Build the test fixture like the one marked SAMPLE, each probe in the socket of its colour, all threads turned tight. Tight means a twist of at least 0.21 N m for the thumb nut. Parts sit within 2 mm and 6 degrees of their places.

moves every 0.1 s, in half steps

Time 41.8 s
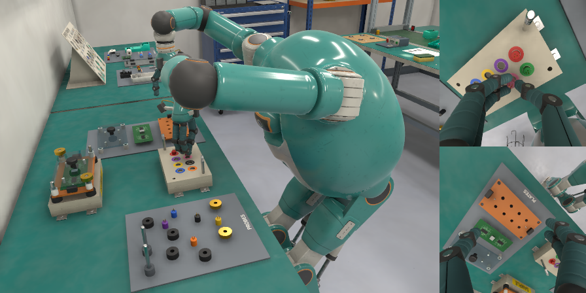C527 R453601544500600500587500450110t500436646i512563647m488563647e481551613 L469620480496600493541508591004t500511646i512491647m488490646e486551411

L500510500t500497499
L500512500t500498499
L500510500
L500506500t500499500i500501500m500501500
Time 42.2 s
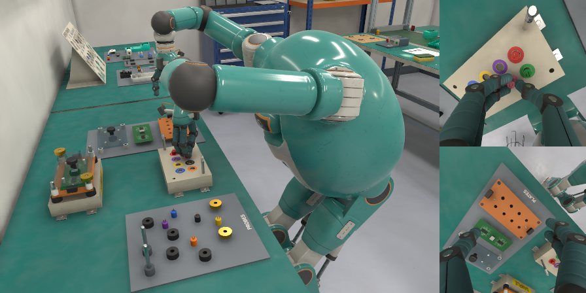C527 R453601544500600500587500450110t500436646i512563647m488563647e481551613 L469622481496600493541508591004t500512646i512491646m488490646e485552411

L500504500t500501500i500499500m500499500
Lt500502500i500497500m500498500
Lt500504500i500496500m500496500
Lt500504500i500496500m500496500
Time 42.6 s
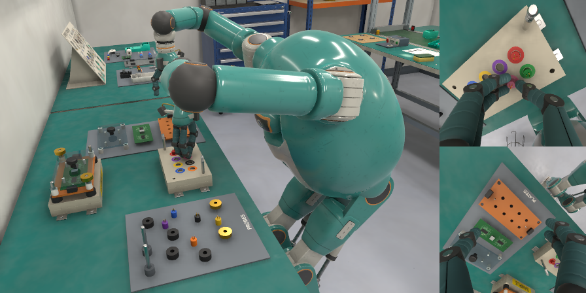C527 R453601544500600500587500450110t500436646i512563647m488563647e481551613 L469622481496600493541508591009t500513645i512488647m488487647e485552411

Lt500504500
Lt500504500m500499500
hold
L500486498
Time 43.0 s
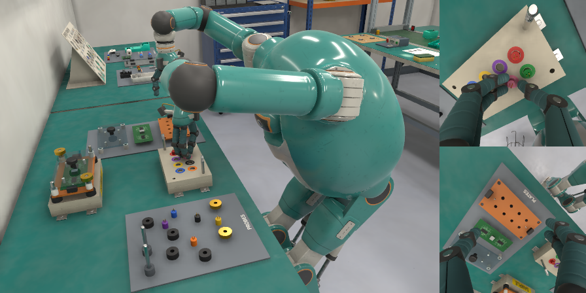C527 R453601544500600500587500450110t500436646i512563647m488563647e481551613 L469622480496600493541508591014t500517645i512486647m488485647e485552411

L500458496t500502501e508472500
L497444478498504500500t500500501i500499500e517464479
L493456442500512500500t500499500e530474449
L492474412500520500500i500499500e540490422
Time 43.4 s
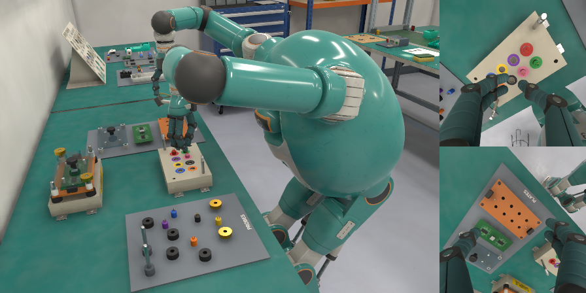C527 R453601544500600500587500450110t500436646i512563647m488563647e481551613 L468612472495600493547508588015t500517646i512486647m488485647e489546405

L489490396500524500500i500499500e548502414
L489498392500524498500
L489500392500524498500
L489502392500524500500
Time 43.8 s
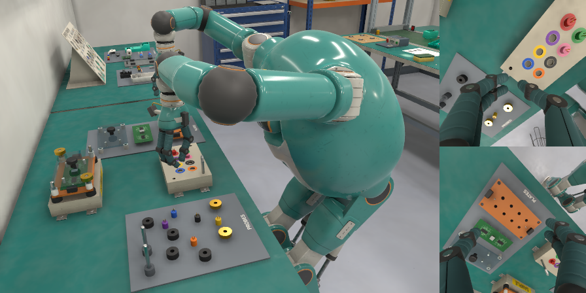C527 R453601544500600500587500450110t500436646i512563647m488563647e481551613 L466611448495600494562508578015t500517645i512485647m488485647e501548386

L489500392498524500500
L489500392498524500500
L487500392498524500500e566502449
L487508396500524500500e562502457
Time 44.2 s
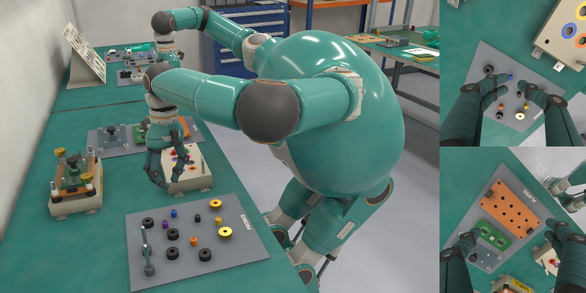C527 R453601544500600500587500450110t500436646i512563647m488563647e481551613 L463611424494600494575508566015t500517645i512485647m488485647e515550373

L490522406500522500500
L493540430498516500500
L496554464498508500500
L500550490
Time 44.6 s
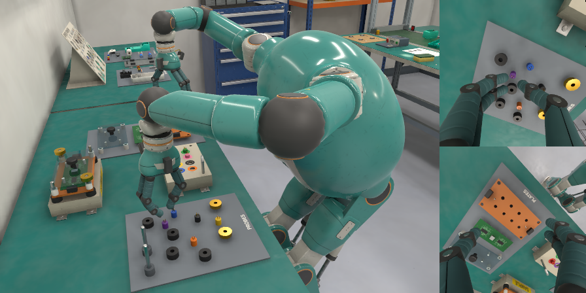C527 R453601544500600500587500450110t500436646i512563647m488563647e481551613 L462621412494600494581508558015t500517645i512485647m488485647e523554367

L500528500
hold
hold
L500514500
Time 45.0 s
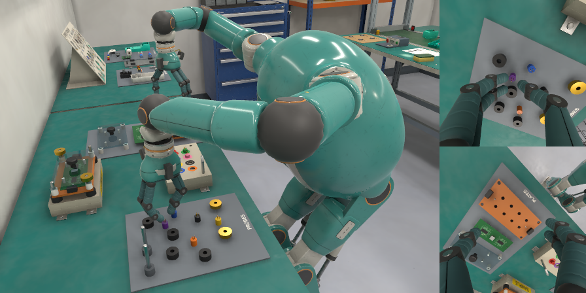C527 R453601544500600500587500450110t500436646i512563647m488563647e481551613 L461623412494600494581508558015t500517645i512485647m488485647e522555367

L500528500500500502500
L500530500
L500522500t500496500i500504500m500504500
L500514500t500495500i500505500m500505500
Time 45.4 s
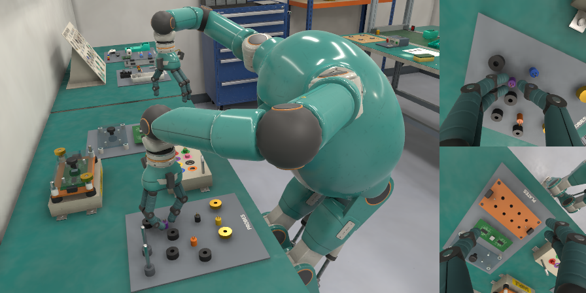C527 R453601544500600500587500450110t500436646i512563647m488563647e481551613 L461629412493600494581509558012t500515645i512486647m488486647e522557367

L500506500t500495500i500505500m500505500
Lt500498499i500502499m500502499
Lt500495498i500504498m500504498
hold
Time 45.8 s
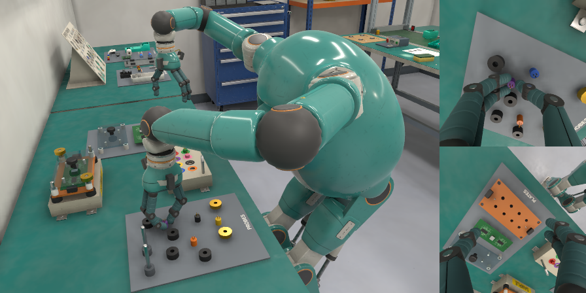C527 R453601544500600500587500450110t500436646i512563647m488563647e481551613 L461629412493600494581509558005t500512645i512490646m488490646e522558367

hold
L501472512
L499446528
L499444556500492500500e471470523
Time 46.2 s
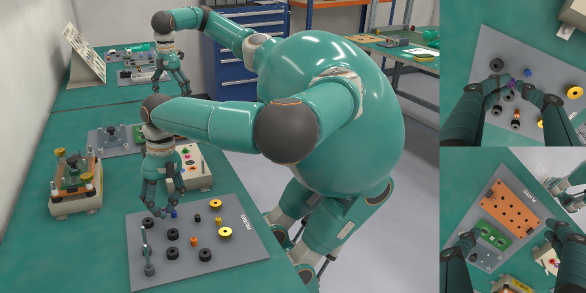C527 R453601544500600500587500450110t500436646i512563647m488563647e481551613 L461622416493600494580509559004t500511645i512490646m488490646e521556367

L500458582500482498500
L499472600500476498500
L499484606500472500500
L499494608502470500500
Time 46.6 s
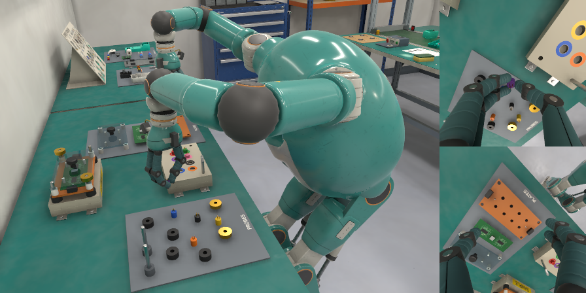C527 R453601544500600500587500450110t500436646i512563647m488563647e481551613 L461616438494600493568509573004t500511645i512490646m488490646e508552377

L499498608502472500500
L497500610500472500500e432492581
L497502608500472500500e438492585
L499502606500470500500e446496585
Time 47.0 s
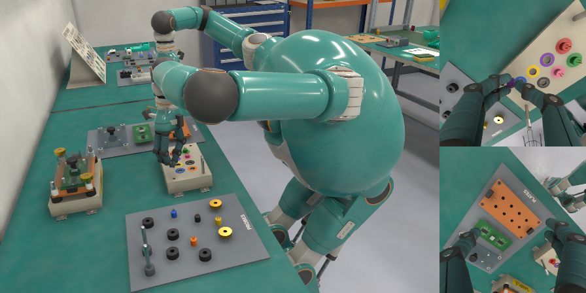C527 R453601544500600500587500450110t500436646i512563647m488563647e481551613 L461617462495600492551509586004t500511645i512490646m488490646e494551394

L499506598502470500500e454502582
L498512578502482502500e467504566
L499516558
L499512530
